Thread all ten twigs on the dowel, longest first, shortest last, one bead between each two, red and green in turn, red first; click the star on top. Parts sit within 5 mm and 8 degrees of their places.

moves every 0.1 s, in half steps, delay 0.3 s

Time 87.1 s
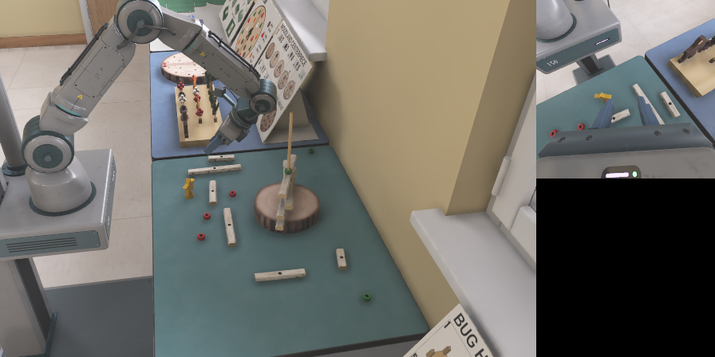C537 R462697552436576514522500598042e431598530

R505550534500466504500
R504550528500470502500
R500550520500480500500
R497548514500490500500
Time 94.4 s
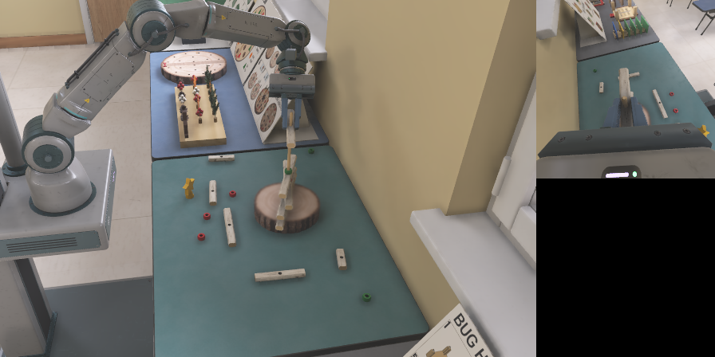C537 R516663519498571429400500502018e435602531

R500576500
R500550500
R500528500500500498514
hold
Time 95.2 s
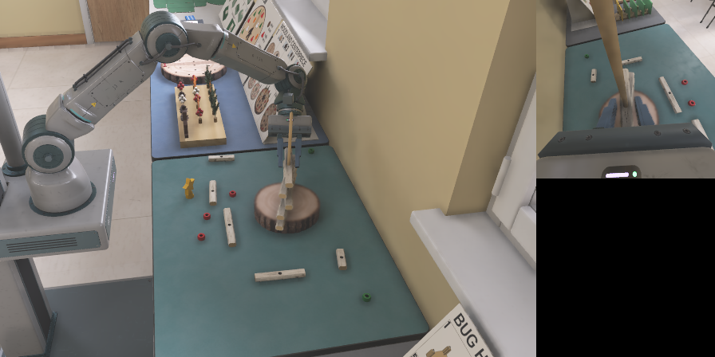C537 R516689519499571429400500502032e441610534

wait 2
R495488514500500502510
R486478527500502500500
R469472534500506500500
R446472532500510500500
R427484520502512500500
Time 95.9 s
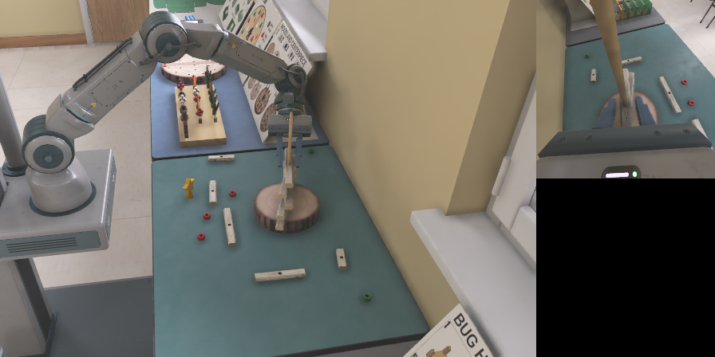C537 R515689520498571429400500502042e441610534

R412504505502514500500
R405526489502516500500
R404544479500518500500
R410556471500518502500
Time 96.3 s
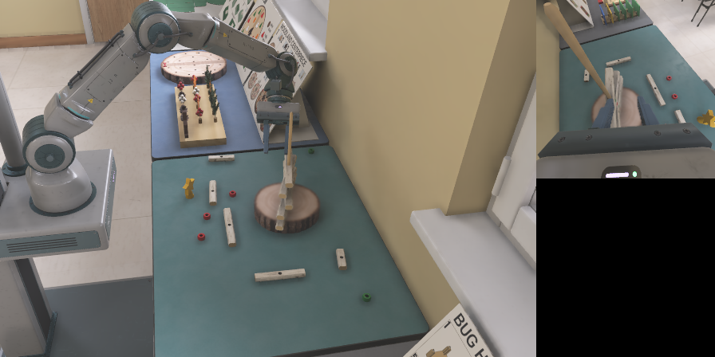C537 R505684526494571430400500508042e435604536

R417566468500518502500
R421570468498518502500
R425574470498516500500
R432576473500510500500
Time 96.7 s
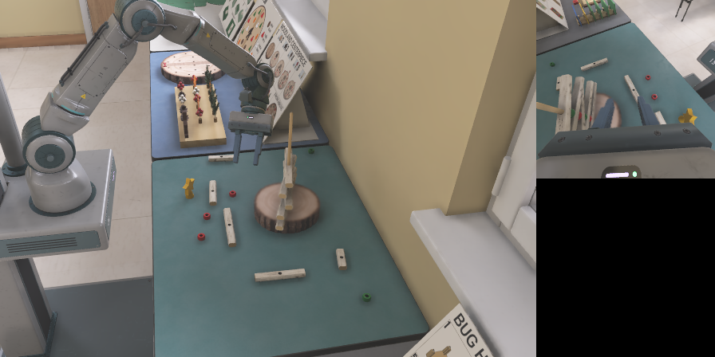C537 R485692522486571431402500520042e429597534

R438574475
R452566482
R469552486
R485532493
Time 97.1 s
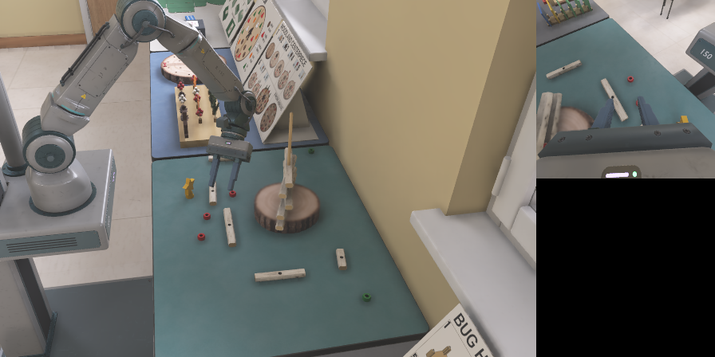C537 R469707516479571432405501531042e430598534

R496516496
hold
hold
hold
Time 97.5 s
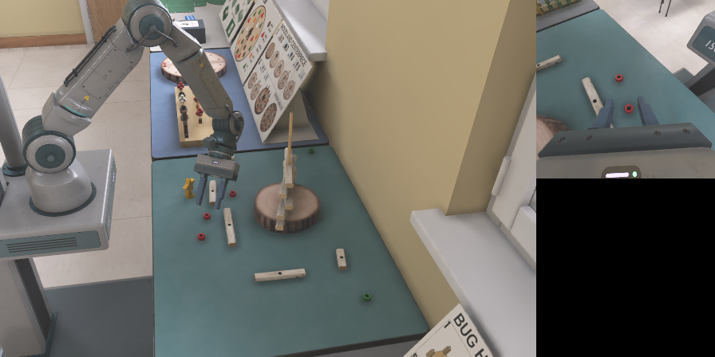C537 R462718512478571433405500531042e433601536

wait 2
R496512500
R494524500
R494532498
R496532498500500500492
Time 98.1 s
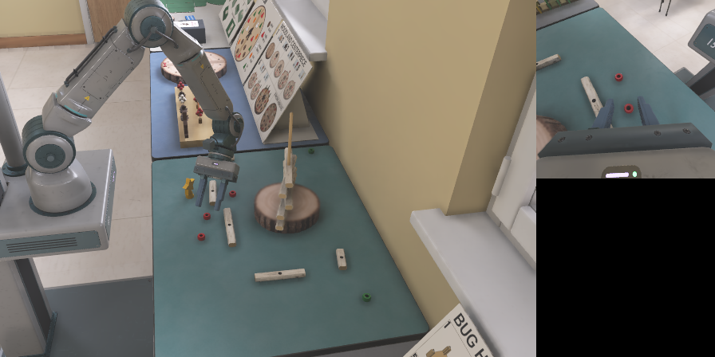C537 R462719512478571433405500531042e433602536

R498524498
R500512500
hold
R500500500
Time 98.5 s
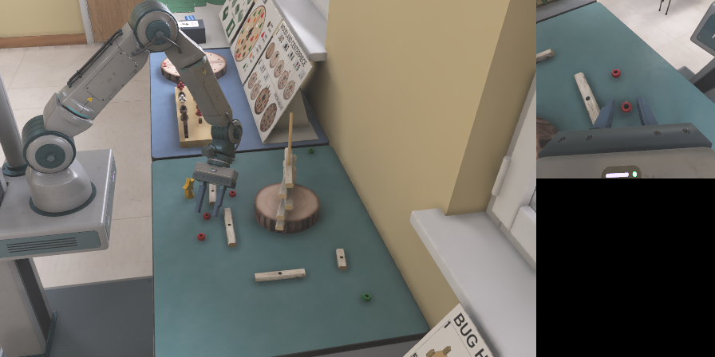C537 R461725512478571433405500531034e436605538

R500500500500500500479
hold
hold
hold
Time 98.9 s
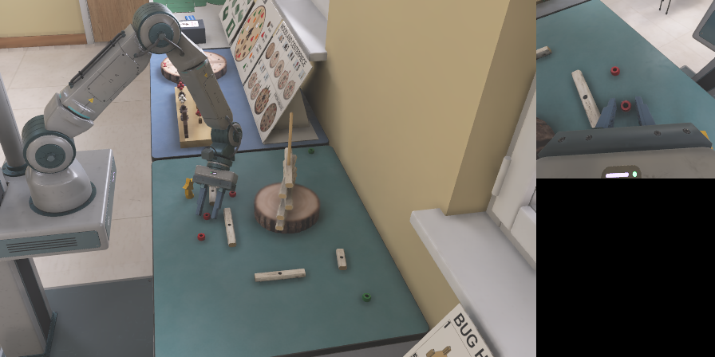C537 R461726512478571433405500531034e437606538

hold
R500500500500500500490
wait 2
R502482500
R506462502
R514440505502496500500
R525424506500494500500
R535412511500492500500
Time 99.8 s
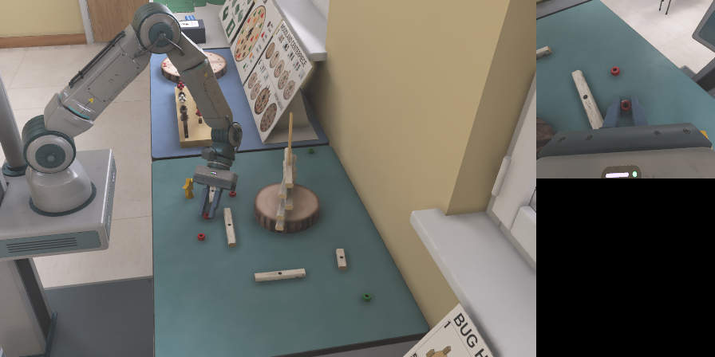C537 R461725512478570432405500531019e436605538

R545408515500490500500
R551406514500490500500
R553408514498490500500
R555410516498488500500
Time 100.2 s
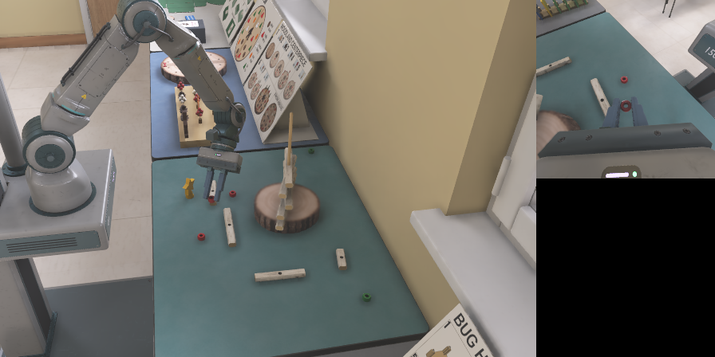C537 R466710514481571432404500527019e429597534

R557412516500488500500
R557412514500488500500
R559412512498490500500
R561412509498490500500
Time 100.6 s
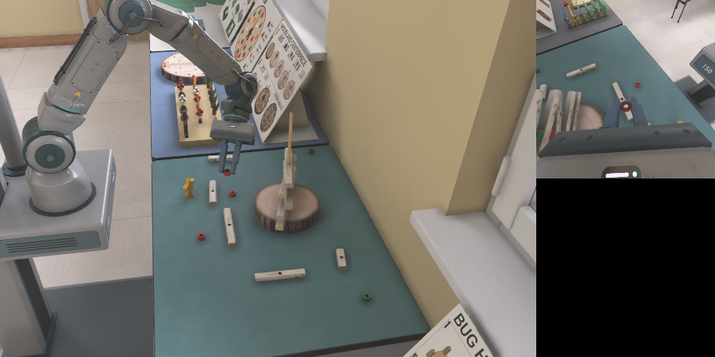C537 R477691517487571431402500519019e423592532

R563414507498488500500
R563416505498488500500
R565418505498490500500
R568420501500492500500
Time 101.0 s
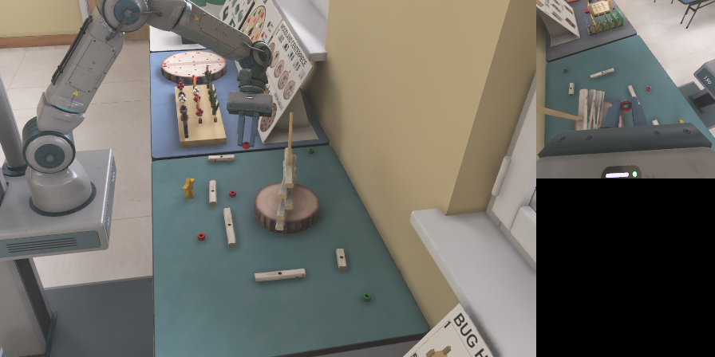C537 R490672520492571430401500511019e421591531

R568424497500494500500
R562438495
R554458492
R537484491
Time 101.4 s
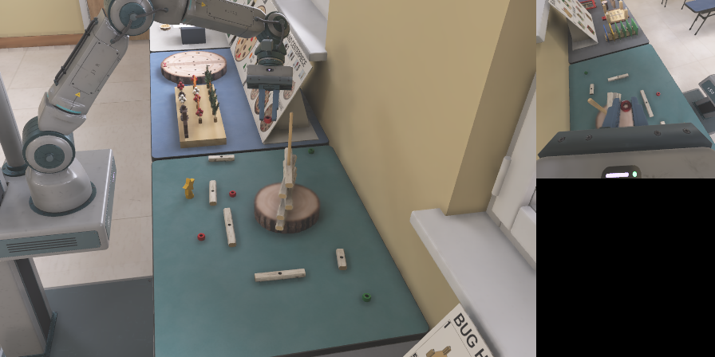C537 R503654521497571430400499504019e425593531

R523502490
R510508493
R504510496
hold
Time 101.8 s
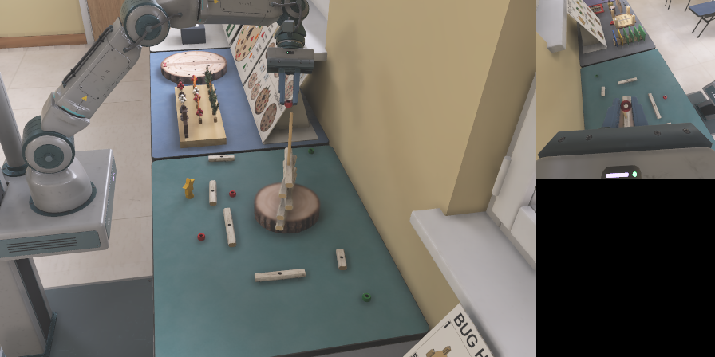C537 R514645520498571430400499503019e432600532

hold
hold
hold
hold
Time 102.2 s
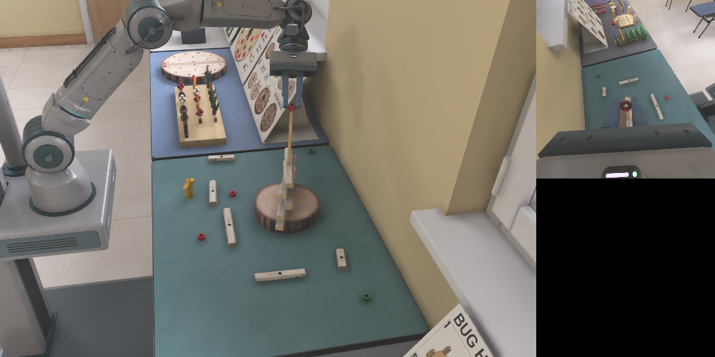C537 R516646519498571429400500502019e433601532

R500506500
R500514500
R500518500
R500522500
R500534500
R500550500
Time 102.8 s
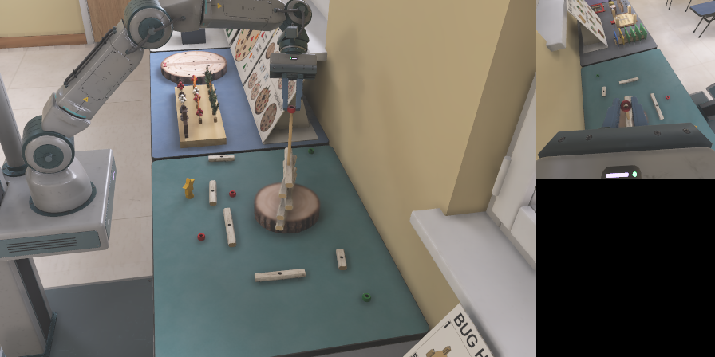C537 R516648519498571429400500502019e434601532

R500572500
R500588500
R500598500500498500500
R500598502
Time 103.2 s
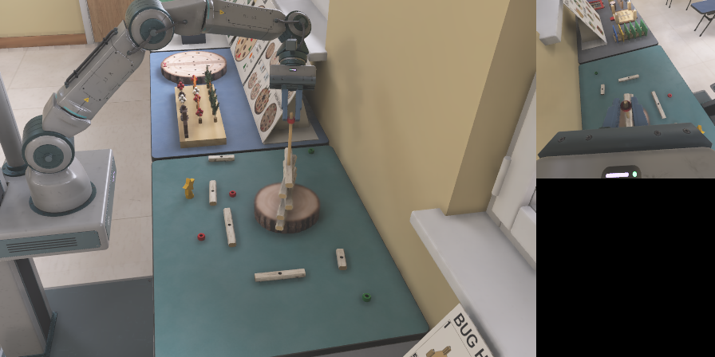C537 R516657519498571429400500503019e434601532

R500584502
R500568500
R500544500
R500526500500500498513
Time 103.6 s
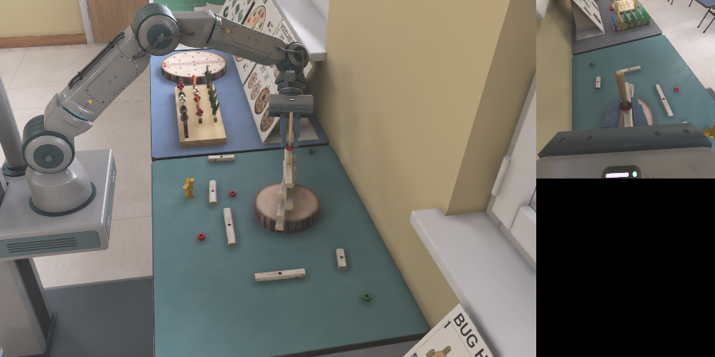C537 R515677519498570429400500502019e437605533

R500510500
hold
hold
hold
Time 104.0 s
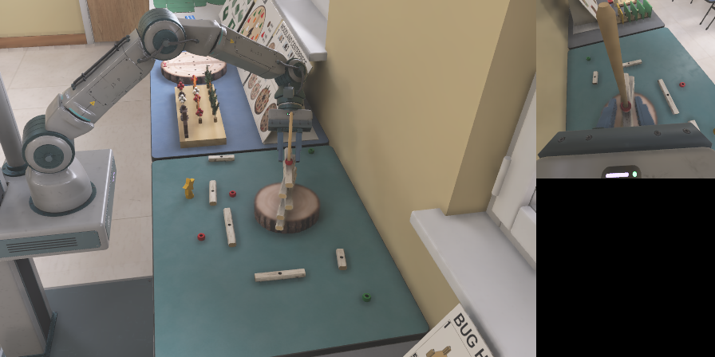C537 R515685519499570429400500502032e440608534

hold
R495492512500500500510
R486486525
R464486533500498500500
R446494528500496500500
R433506517500494502500
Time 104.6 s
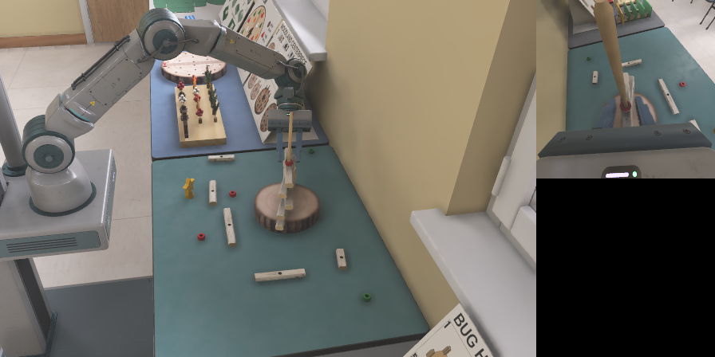C537 R515685520499570429400500502042e440608535

R428520501500492502500
R428538481500492500500
R431552467502492500500
R442564454502490500500
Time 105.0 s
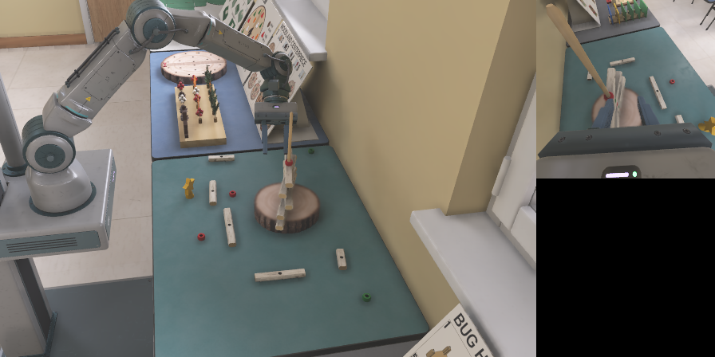C537 R505684526501570429400500499042e433602536

R450568448500490502500
R456568445500492502500
R460570445500492500500
R462568447500490500500
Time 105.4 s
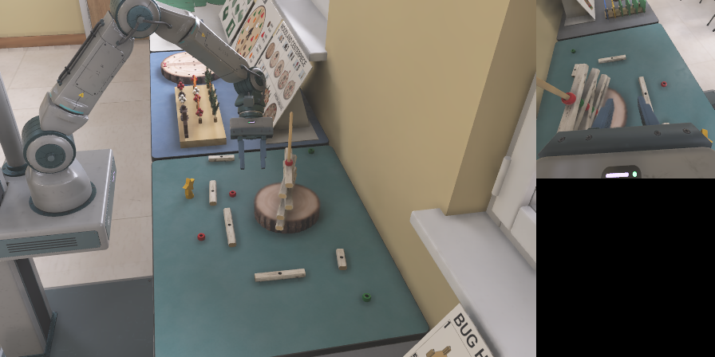C537 R491694519506571430400501492042e426595534

R464566455500492500500
R473556464502494500500
R482546477
R491528487
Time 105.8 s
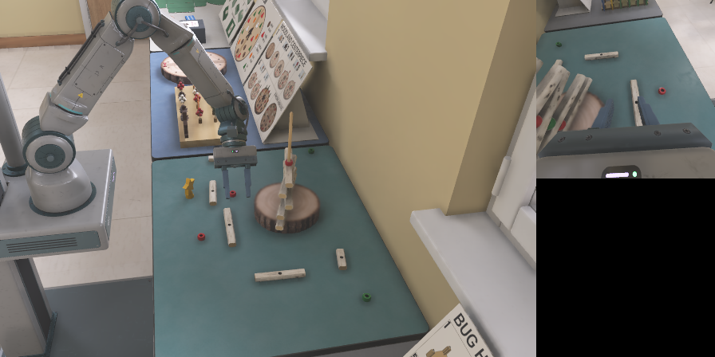C537 R482709508510570430401500486042e427596533

R496514496
hold
R500500500
hold
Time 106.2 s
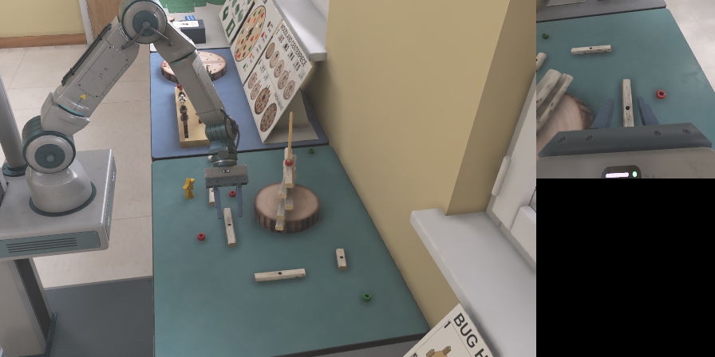C537 R478719502512571430401500483042e431599534

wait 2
R500512498
R500524498500502500500
R500532498
R500532498500502500493
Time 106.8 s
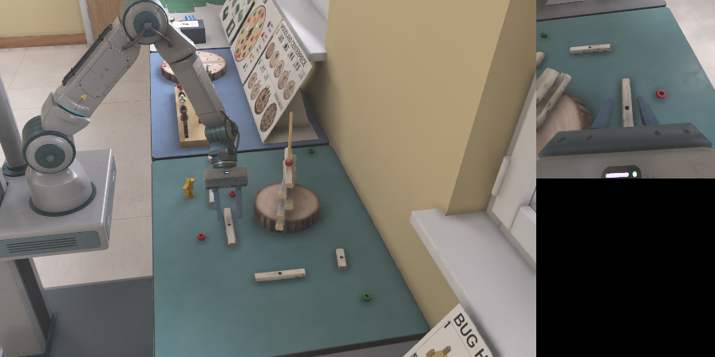C537 R478719502512571431401500483042e431599534

R500524498e518518501
R500512498
hold
hold
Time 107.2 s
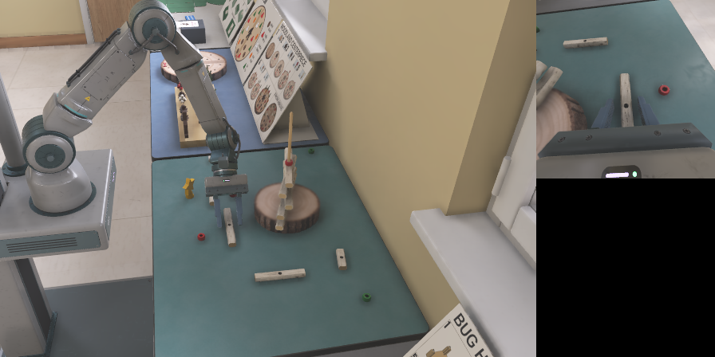C537 R478726501511571430401500485035e435603536

R500500500500500500477
hold
hold
hold
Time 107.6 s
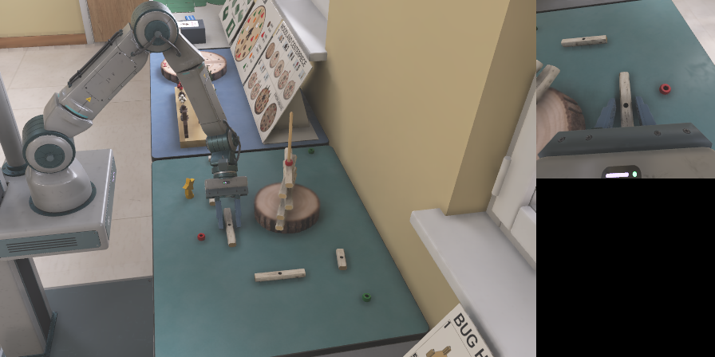C537 R478727501511571430401500485021e436604535

R500500500500500500493
R500500500500500500504
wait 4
R500482502
R502462504
R507434508500494500500
R513416511498486500500
R517402519498476500500
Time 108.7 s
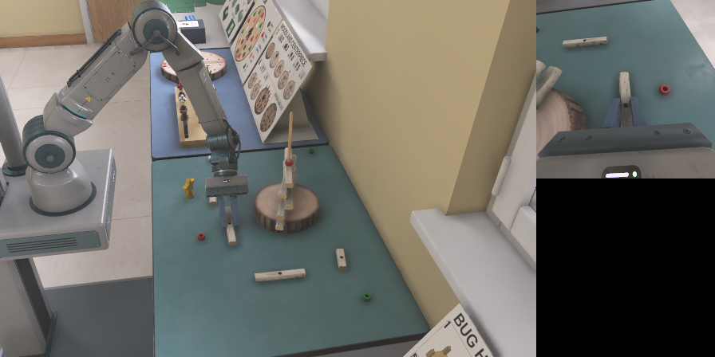C537 R478724502511571430401500485018e435603535

R524398522500470500500
R530396526500466500500
R532396524500466500500
R536398523498464500500
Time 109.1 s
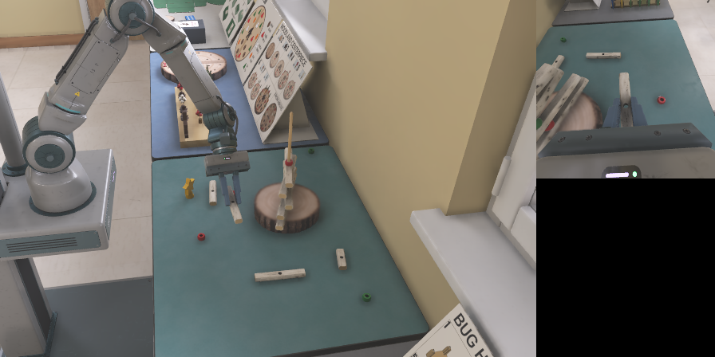C537 R481706505520571432404500472018e424593531

R538398523498464500500
R540398521500464500500
R538398519500464500500
R537398517500464500500
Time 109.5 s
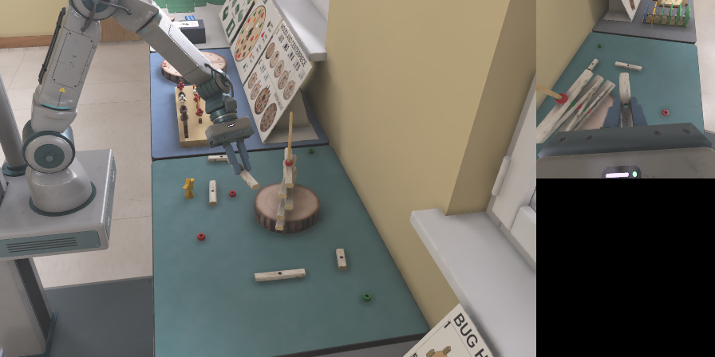C537 R488684510536571439414500448018e409582525

R540398519500464500500
R539400517500466500500
R537406517500468500500
R533422514500476500500
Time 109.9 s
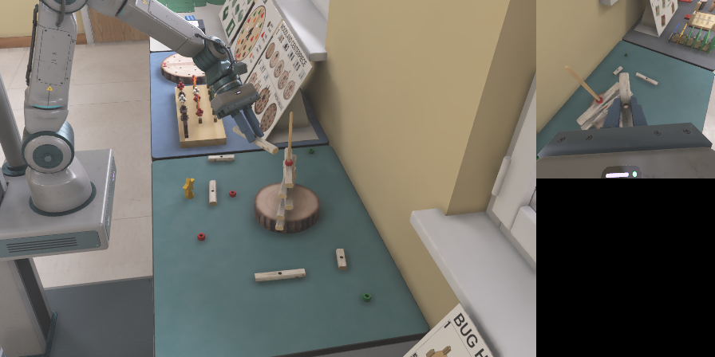C537 R496663514551571451431500428018e396577519

R529440510500486500500
R523470506500494500500
R516494503
R508508499
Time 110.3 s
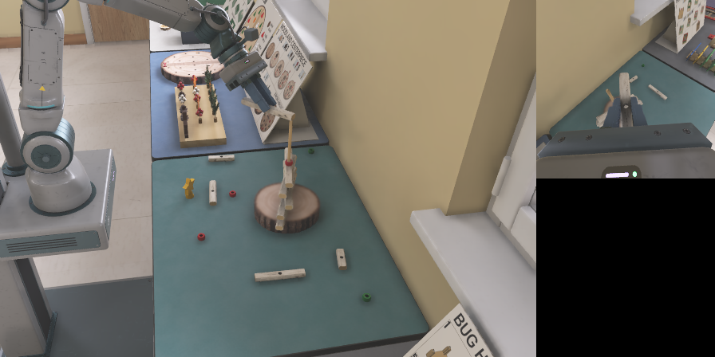C537 R504644517560571462447500415018e389575516

R504508498
hold
hold
hold
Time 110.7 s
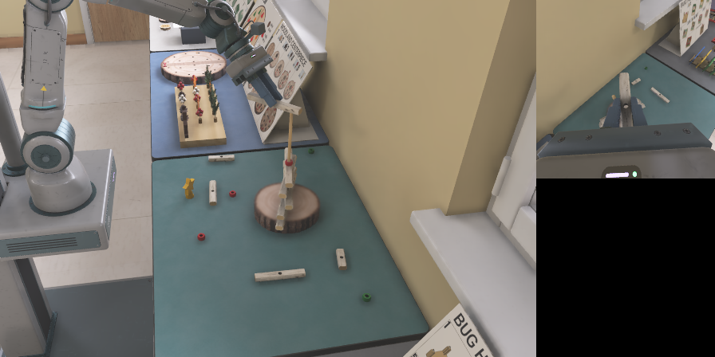C537 R507643518560571463448500414018e390575516

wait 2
R512500503
R527498506
R541500509
R545504509
R535510505
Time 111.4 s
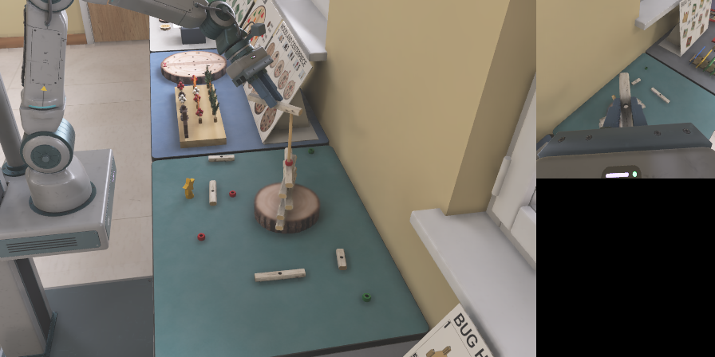C537 R507643518560571463448500415018e391575516

R522516502
R510514499
R504510500
hold
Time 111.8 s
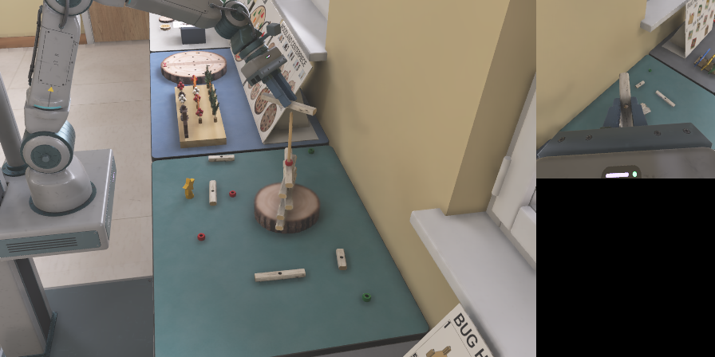C537 R516644520560571463448500415018e399578518

hold
hold
hold
hold
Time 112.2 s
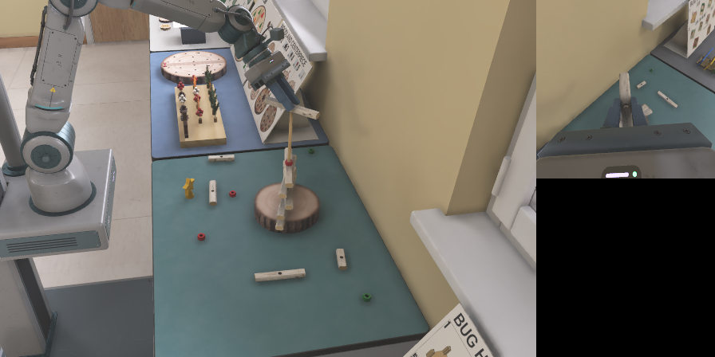C537 R517646520560571463448500415018e401578518

R500506500
R500512500
R502516500
R502520500
R500532500
R500546500
R500566500
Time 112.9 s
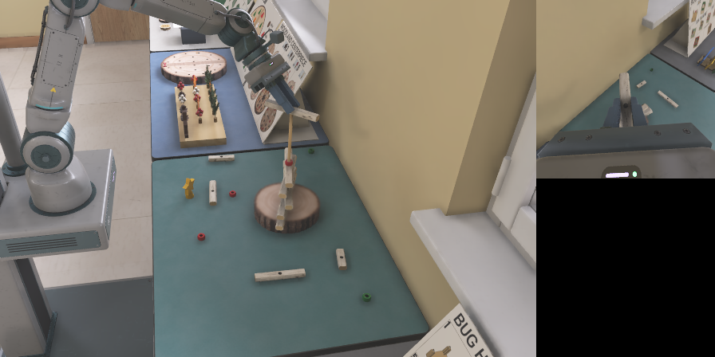C537 R517648520560571463448500415018e401579518

R500582500
R500590500
R500590500
R500580500
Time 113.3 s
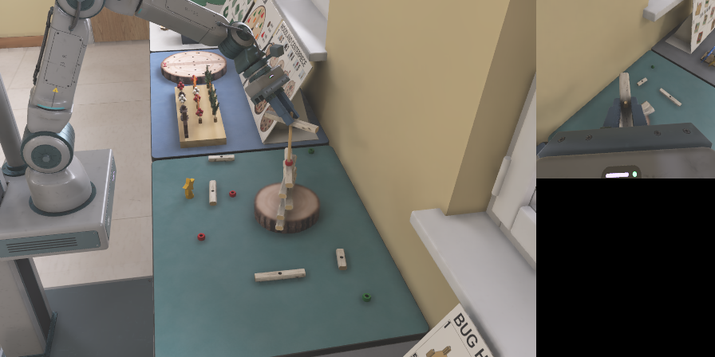C537 R517658520560571463448500415018e404580519

R500564502
R500540500
R500524500500498500514
hold
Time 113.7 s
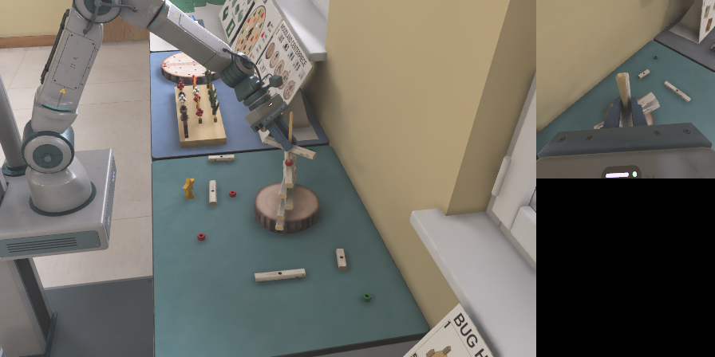C537 R517676520560571463448500415018e412584523

hold
hold
R500500500
hold
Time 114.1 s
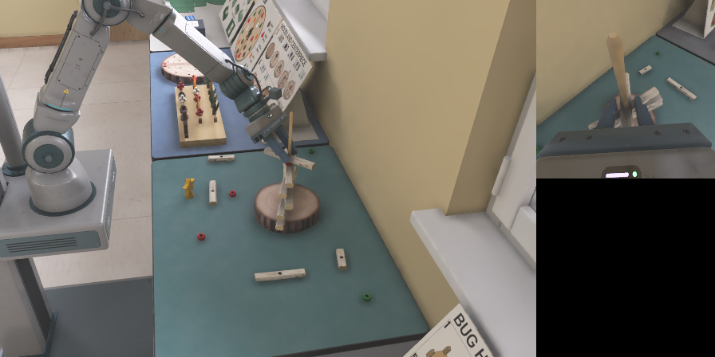C537 R517682520560571463449500414032e415585525

hold
R484490505500502500510
R469480508
R456470499
R454470479500504500500
R464476453500506500500
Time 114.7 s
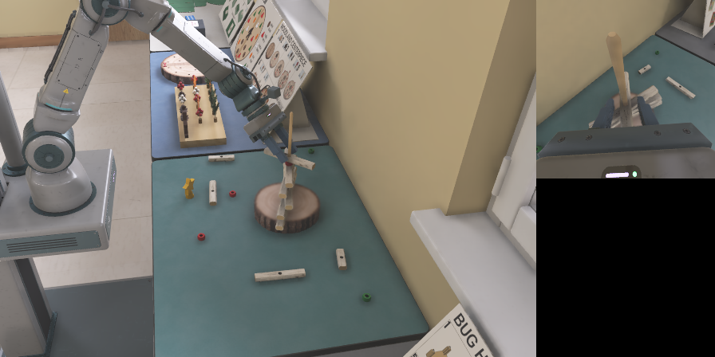C537 R515681520560571463448500415042e414585525

R481484431502506502500
R507494411502508504500
R529504402502510504500
R547514400502510504500
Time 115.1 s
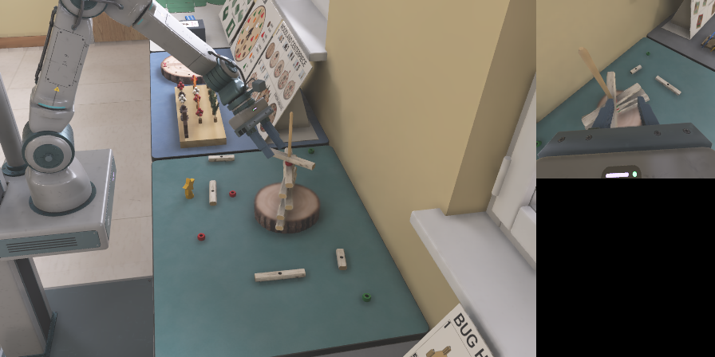C537 R507675514559571462446500416042e405580522

R555520406502508504500
R561524411502508502500
R568528415500510502500
R572532420500510500500
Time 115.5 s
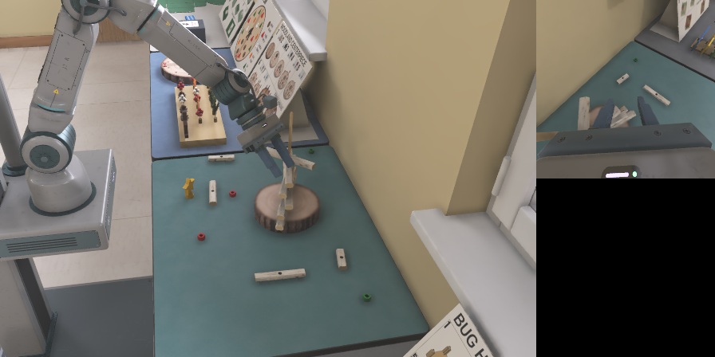C537 R514677494555573459440500420042e409581517

R572538424500508498500
R571542426498508498500
R573546428498510496500
R573552430498510496500
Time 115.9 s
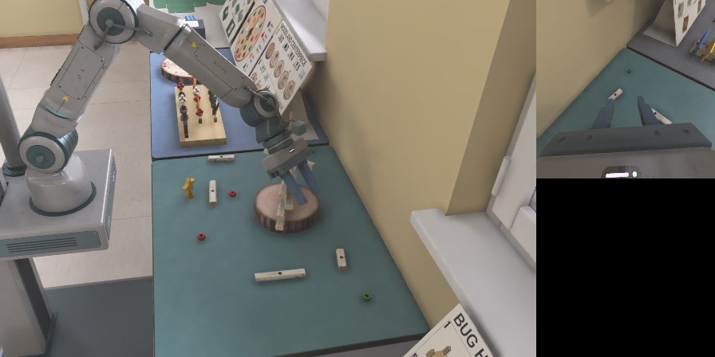C537 R528683476551574456435500424042e424589511

R569556433496508496500
R565562435496508496500
R562568439498508496500
R556574444498508496500
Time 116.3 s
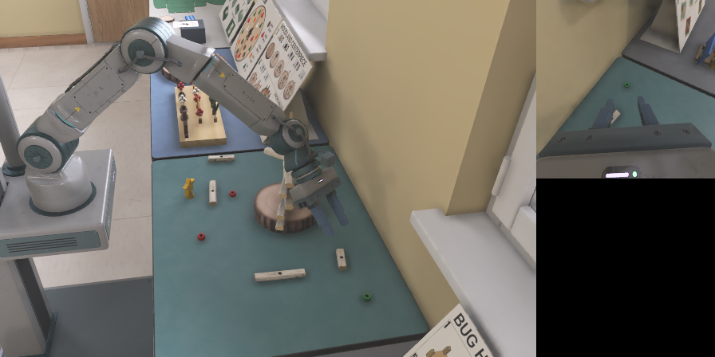C537 R544694461549573452430500429042e439603504

R546576450
R535570465500502498500
R522556476
R511534489
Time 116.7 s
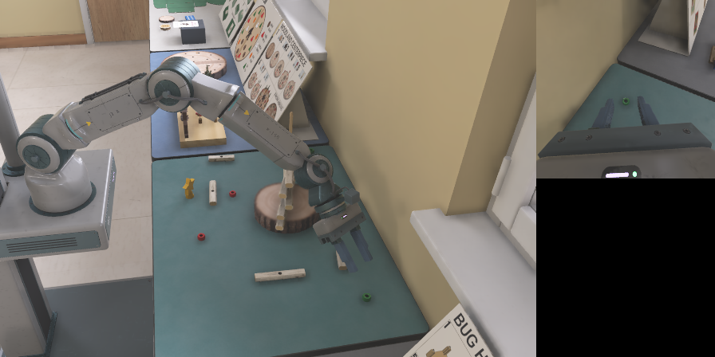C537 R556709448547571448426500433042e452621497

R504516498
hold
R500502502
hold
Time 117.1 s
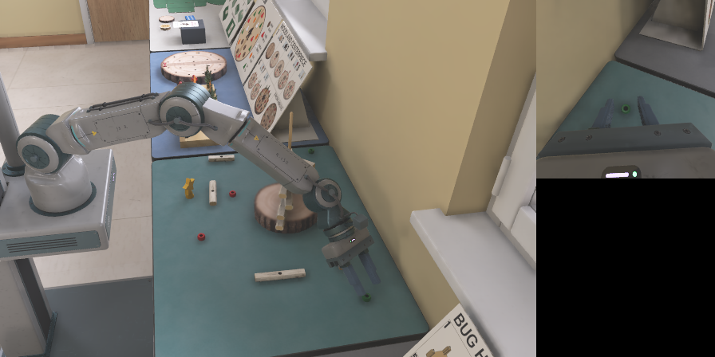C537 R560719443547571448425500433042e457634493

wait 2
R502512500
R502526500
R502536500
R502532500500500500492
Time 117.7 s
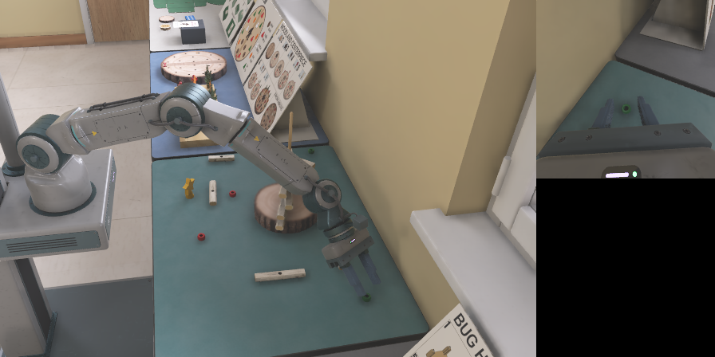C537 R560719444547571448426500433042e457635494

R502522500
R502510500
R500502500
hold
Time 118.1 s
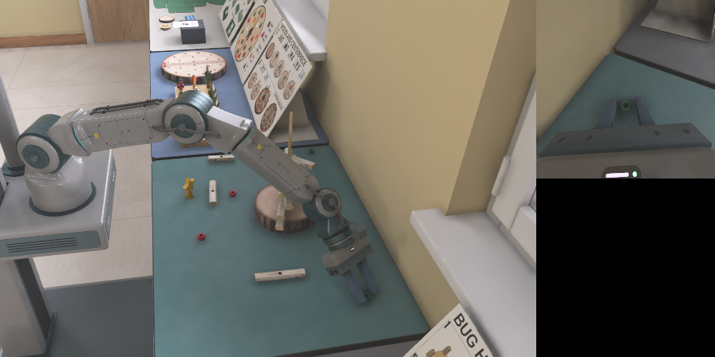C537 R560726444547571448426500433034e459639494

hold
R500500500500500500479
hold
hold
hold
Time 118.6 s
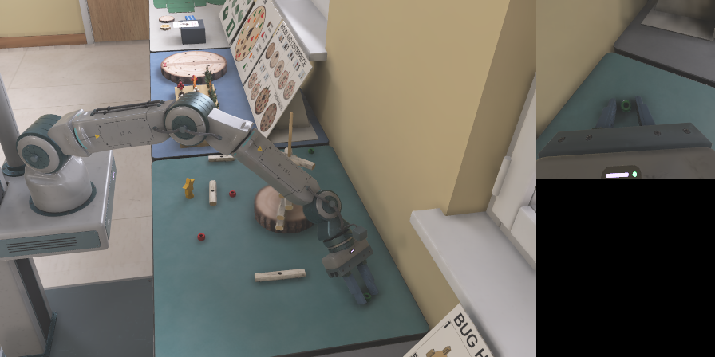C537 R560727444547571448426500433034e459640494

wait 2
R498482502500500500490
R496462506
R489438517
R480424528500498500500
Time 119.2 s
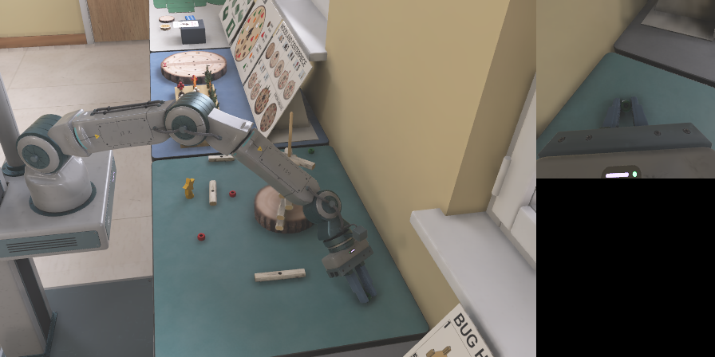C537 R560727444547571448426500433019e459640494

R471414540500496500500
R465414547500494502500
R464416555500492502500
R462418557500492502500
